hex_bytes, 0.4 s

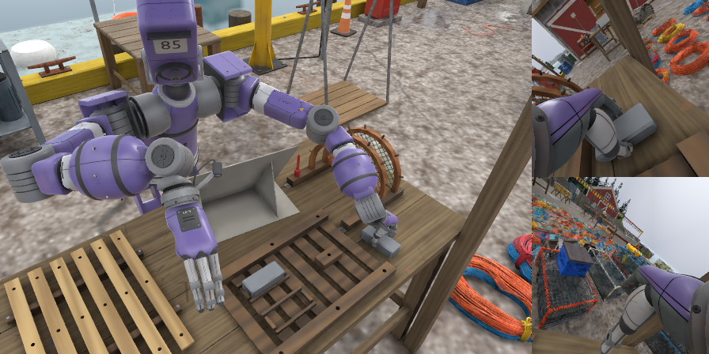R -90 578 406, 8 96 -26, 38 -27 -89, 96, tips 15 -12 123, 21 106 124, 4 106 125, -13 107 122. L 390 934 818, -2 100 2, -76 0 -65, 45, tips 15 -17 124, 24 -77 125, 6 -77 125, -10 -41 63. Base. Camera 962, 1 64 77, 100 -2 0

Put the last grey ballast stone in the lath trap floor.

8008008008008008000008008008008008008008008008008008008007EF8466308018158BDB0E8017E47F88018177FD8018157FE8007F97CC800800800
